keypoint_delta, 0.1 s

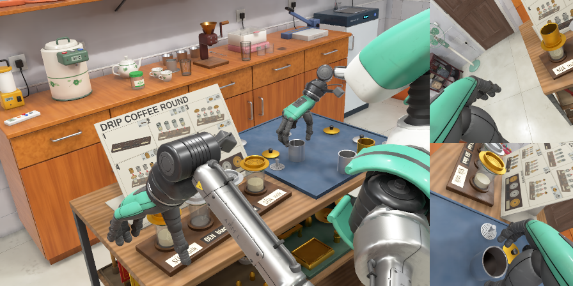R 219 607 1250, -1 100 0, -93 -1 -36, 65, tips 15 7 125, 24 87 125, 6 87 125, -10 40 66, -21 39 59. L -125 442 557, 0 100 0, 80 0 -61, 96, tips 15 12 123, 21 -106 124, 4 -106 125, -13 -107 122, -28 -104 102. Base. Camera 685, -3 43 90, 100 7 0

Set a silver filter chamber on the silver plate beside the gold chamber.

R500515500492501497507501503t500507500i499496500m500497500r500500498l500500499 L500500500 B500500500
